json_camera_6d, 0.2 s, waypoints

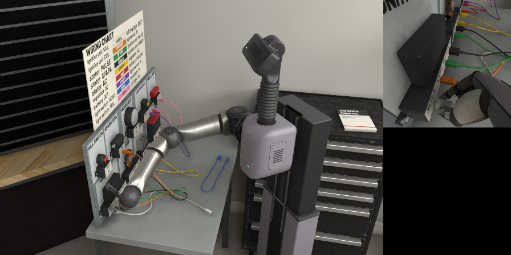R -305 329 1591, -67 61 42, 40 -18 90, 0, tips 6 34 103, 14 52 107, 5 38 52, -8 37 47. Base. Camera 1122, -1 -87 -49
{"arm": {"position": [-0.305, 0.329, 1.591], "rotation": [-0.628, -0.768, 0.126, 0.400, -0.179, 0.899], "gripper": 0.000, "thumb": [0.006, 0.034, 0.103], "index": [0.014, 0.052, 0.107], "middle": [0.005, 0.038, 0.052], "ring": [-0.008, 0.037, 0.047]}, "base": [0.000, 0.000, 0.000]}

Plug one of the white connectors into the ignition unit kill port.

{"arm": {"position": [-0.296, 0.332, 1.589], "rotation": [-0.633, -0.764, 0.122, 0.392, -0.181, 0.902], "gripper": 0.000, "thumb": [0.013, 0.048, 0.098], "index": [0.016, 0.034, 0.100], "middle": [0.005, 0.038, 0.052], "ring": [-0.008, 0.036, 0.047]}, "base": [0.000, 0.000, 0.000]}
